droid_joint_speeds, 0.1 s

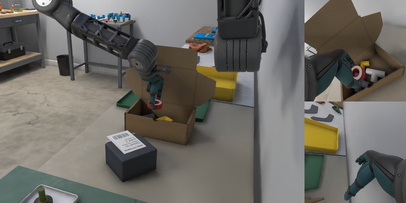R joints 3 8 -36 116 -7 -88 33, 422 -42 1106, -13 1 -99, 99 7 -13, 96, tips 15 -12 123, 21 106 124, 4 106 125, -13 107 122. L joints -38 14 -51 106 -60 -78 103, 123 76 931, 0 0 -100, -80 -60 0, 31, tips 14 -15 124, 14 -78 125, 7 -45 63, -11 -43 55. Torso joints 649. Base. Camera -412 -654 1330, 53 75 -40, 82 -57 4

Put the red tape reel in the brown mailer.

[0.01, -0.01, -0.01, 0.00, -0.01, -0.01, 0.01, 0.00, 0.000, 0.000, 0.000, 0.000, 0.000, 0.000, 0.000, 0.000, 0.000, 0.000, 0.000, 0.000, 0.61, -0.56, -0.04, -0.53, 0.21, -0.55, 0.30, 0.83, 0.000, 0.000, 0.000, 0.000, 0.000, 0.000, 0.000, 0.000, 0.000, 0.000, 0.000, 0.000, -0.003, 0.000, 0.000, 0.00]
